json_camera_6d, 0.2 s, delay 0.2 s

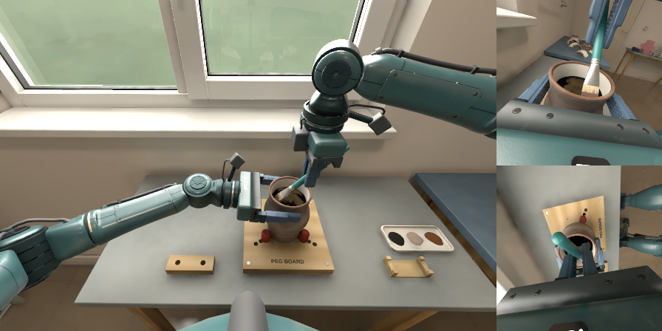R 123 25 423, 0 76 65, 2 65 -76, 12. L 97 76 480, 99 10 7, -1 64 -77, 93. Base. Head 0 40. Camera 517, 0 -77 -64
{"right": {"position": [0.123, 0.025, 0.423], "rotation": [1.000, -0.016, 0.012, 0.019, 0.645, -0.764], "gripper": 0.012}, "left": {"position": [0.097, 0.076, 0.480], "rotation": [0.119, -0.761, -0.637, -0.008, 0.641, -0.767], "gripper": 0.093}, "base": [0.000, 0.000, 0.000], "head": [-0.001, 0.698]}

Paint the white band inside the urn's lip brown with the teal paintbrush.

{"right": {"position": [0.139, 0.019, 0.430], "rotation": [0.856, -0.330, 0.398, 0.517, 0.547, -0.658], "gripper": 0.000}, "left": {"position": [0.098, 0.076, 0.480], "rotation": [0.119, -0.762, -0.636, -0.006, 0.640, -0.768], "gripper": 0.083}, "base": [0.000, 0.000, 0.000], "head": [-0.003, 0.697]}
